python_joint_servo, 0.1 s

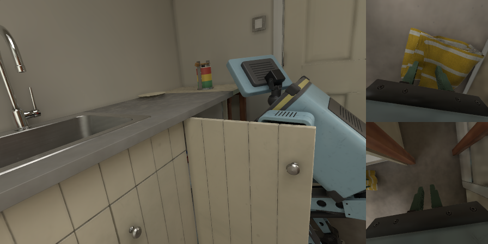R joints 27 5 -18 132 -5 -96 12, 395 -170 322, 26 3 -97, 9 -100 -1, 17. L joints 50 0 14 54 -1 -55 72, 424 312 26, 1 0 -100, 100 -8 1, 44. Torso joints 37. Base. Camera 7 1023 1064, 62 -74 -26, -78 -61 -12
right.servo_j([0.464, 0.082, -0.320, 2.303, -0.093, -1.675, 0.213])
right.gripper.move(0.017)
left.servo_j([0.865, -0.003, 0.239, 0.940, -0.013, -0.964, 1.262])
left.gripper.move(0.044)
torso.move(0.037)
base.move(0.000, 0.000, 0.000)

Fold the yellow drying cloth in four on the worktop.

left.servo_j([0.882, 0.000, 0.239, 0.907, -0.014, -0.949, 1.263])
